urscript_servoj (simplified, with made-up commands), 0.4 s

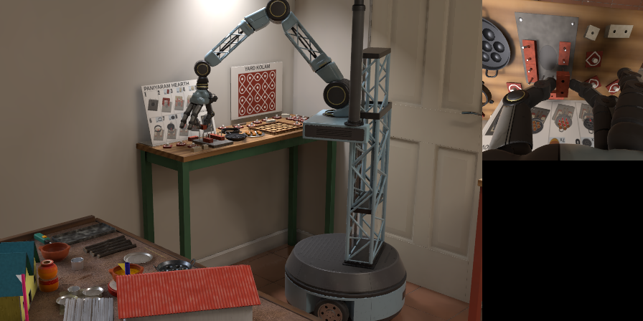R joints 0 34 22 100 -14 47 -38, 709 192 101, 1 3 -100, 41 91 3, 20, tips 0 -23 176, 30 105 171, 0 21 178, -30 105 171. Torso joints 474. Base. Camera -700 3164 770, 36 -90 -25, -93 -37 0
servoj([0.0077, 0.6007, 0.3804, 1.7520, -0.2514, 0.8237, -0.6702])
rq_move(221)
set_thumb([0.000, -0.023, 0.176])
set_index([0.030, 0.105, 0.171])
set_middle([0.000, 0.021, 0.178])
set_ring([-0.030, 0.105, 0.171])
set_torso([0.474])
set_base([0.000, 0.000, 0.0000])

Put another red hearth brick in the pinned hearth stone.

servoj([0.0043, 0.6075, 0.3780, 1.7600, -0.2550, 0.7955, -0.6633])
rq_move(245)
set_thumb([0.000, -0.019, 0.175])
set_index([0.030, 0.106, 0.171])
set_middle([0.000, 0.014, 0.176])
set_ring([-0.030, 0.106, 0.171])
set_base([0.000, 0.000, -0.0002])
